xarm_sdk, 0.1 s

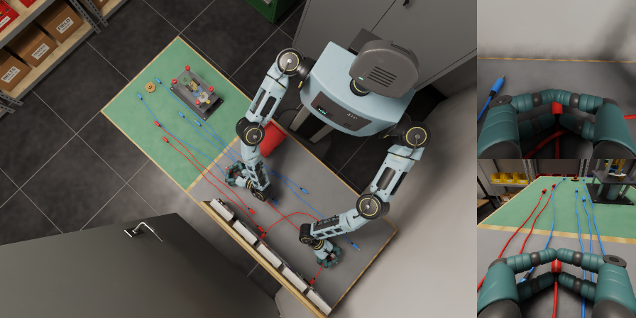R 469 -254 873, -3 -88 -48, -100 3 0, 0, tips 19 -6 109, 19 7 109, -19 10 109, -19 -11 109. L 560 381 873, 14 87 -47, 99 -15 1, 0, tips 19 3 108, 19 -6 110, -19 -9 109, -19 11 109. Base. Camera 569 -132 2213, -12 -8 -99, -54 84 0
right.set_servo_cartesian([468.7, -253.6, 872.7, 179.4, -61.6, -91.1])
right.set_gripper_position(0)
right.move_thumb(18.6, -6.4, 108.7)
right.move_index(18.6, 6.7, 108.6)
right.move_middle(-18.6, 10.1, 108.6)
right.move_ring(-18.6, -11.1, 108.9)
left.set_servo_cartesian([559.8, 381.2, 872.8, 179.4, -61.7, 81.7])
left.set_gripper_position(0)
left.move_thumb(18.6, 2.6, 107.9)
left.move_index(18.6, -5.7, 109.9)
left.move_middle(-18.6, -9.1, 109.1)
left.move_ring(-18.6, 11.4, 109.2)
base.move(0.0, 0.0, 0.0)

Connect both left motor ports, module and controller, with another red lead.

right.set_servo_cartesian([447.0, -252.5, 896.0, 179.3, -61.8, -91.2])
right.set_gripper_position(1)
right.move_thumb(18.6, -6.2, 108.5)
right.move_index(18.6, 5.1, 108.0)
right.move_middle(-18.6, 8.1, 107.9)
right.move_ring(-18.6, -8.5, 107.7)
left.set_servo_cartesian([538.6, 387.1, 896.7, 179.4, -61.8, 81.8])
left.move_thumb(18.6, -14.0, 89.7)
left.move_index(18.6, 19.8, 76.5)
left.move_middle(-18.6, 15.8, 78.9)
left.move_ring(-18.6, -14.4, 78.9)
base.move(0.1, 0.0, 0.0)
